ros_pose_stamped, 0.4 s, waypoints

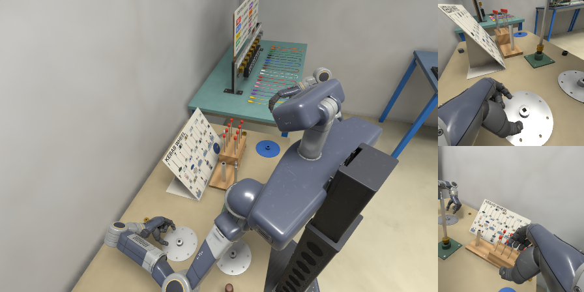R 332 -291 1082, 0 42 -91, 79 55 26, 50, tips 15 14 124, 21 80 125, 4 79 126, -12 80 122, -28 82 109. L 335 389 795, -44 -24 -87, -49 87 0, 34, tips 15 -13 125, 15 -81 126, 6 -44 74, -10 -41 66, -22 -39 59. Base. Camera -149 499 1753, 54 -46 -71, -67 -74 -4
right_pose: {position: {x: 0.3321, y: -0.2906, z: 1.0825}, orientation: {x: -0.432, y: -0.876, z: -0.193, w: 0.093}}
right_gripper: {position: 0.0503}
right_thumb: {thumb_x: 0.0149, thumb_y: 0.0142, thumb_z: 0.1245}
right_index: {index_x: 0.0210, index_y: 0.0795, index_z: 0.1252}
right_middle: {middle_x: 0.0040, middle_y: 0.0794, middle_z: 0.1256}
right_ring: {ring_x: -0.0125, ring_y: 0.0799, ring_z: 0.1217}
right_little: {little_x: -0.0276, little_y: 0.0817, little_z: 0.1093}
left_pose: {position: {x: 0.3351, y: 0.3885, z: 0.7945}, orientation: {x: 0.243, y: -0.935, z: 0.064, w: 0.250}}
left_gripper: {position: 0.0343}
left_thumb: {thumb_x: 0.0150, thumb_y: -0.0130, thumb_z: 0.1247}
left_index: {index_x: 0.0151, index_y: -0.0807, index_z: 0.1256}
left_middle: {middle_x: 0.0062, middle_y: -0.0438, middle_z: 0.0742}
left_ring: {ring_x: -0.0099, ring_y: -0.0406, ring_z: 0.0656}
left_little: {little_x: -0.0216, little_y: -0.0390, little_z: 0.0591}
base: {forward: 0.0000, left: 0.0000, turn_left: 0.000}

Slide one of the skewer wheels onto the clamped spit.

right_pose: {position: {x: 0.3322, y: -0.2905, z: 1.0825}, orientation: {x: -0.432, y: -0.876, z: -0.193, w: 0.093}}
right_gripper: {position: 0.0498}
right_thumb: {thumb_x: 0.0151, thumb_y: 0.0140, thumb_z: 0.1244}
right_index: {index_x: 0.0210, index_y: 0.0794, index_z: 0.1257}
right_middle: {middle_x: 0.0040, middle_y: 0.0794, middle_z: 0.1253}
right_ring: {ring_x: -0.0125, ring_y: 0.0804, ring_z: 0.1217}
left_pose: {position: {x: 0.3263, y: 0.3802, z: 0.7743}, orientation: {x: 0.239, y: -0.936, z: 0.063, w: 0.251}}
left_gripper: {position: 0.0274}
left_thumb: {thumb_x: 0.0151, thumb_y: -0.0169, thumb_z: 0.1248}
left_index: {index_x: 0.0151, index_y: -0.0768, index_z: 0.1256}
left_middle: {middle_x: 0.0062, middle_y: -0.0439, middle_z: 0.0744}
left_ring: {ring_x: -0.0099, ring_y: -0.0406, ring_z: 0.0654}
left_little: {little_x: -0.0213, little_y: -0.0382, little_z: 0.0591}
base: {forward: 0.0003, left: 0.0001, turn_left: 0.000}
